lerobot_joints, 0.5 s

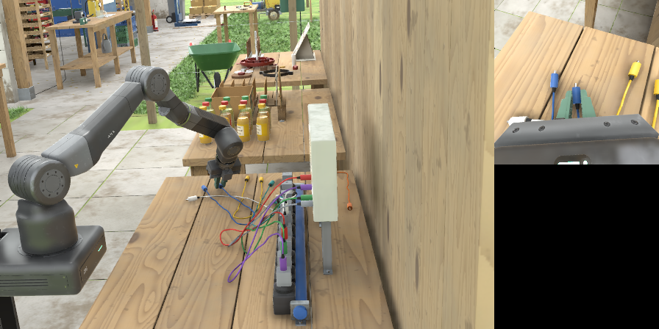R joints -54 72 45 40 53 -85, 437 631 29, -26 51 -82, 89 45 0, 15. Torso joints 503. Base. Camera 742 -1509 794, -9 95 -31, 100 7 -7
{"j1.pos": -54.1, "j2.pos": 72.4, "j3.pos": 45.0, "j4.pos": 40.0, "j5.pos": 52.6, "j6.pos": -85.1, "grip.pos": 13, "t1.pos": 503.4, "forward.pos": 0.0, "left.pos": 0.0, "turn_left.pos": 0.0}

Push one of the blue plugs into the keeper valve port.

{"j1.pos": -54.4, "j2.pos": 64.0, "j3.pos": 48.0, "j4.pos": 28.5, "j5.pos": 57.2, "j6.pos": -81.2, "grip.pos": 0, "t1.pos": 503.4, "forward.pos": -0.1, "left.pos": 0.0, "turn_left.pos": 0.0}
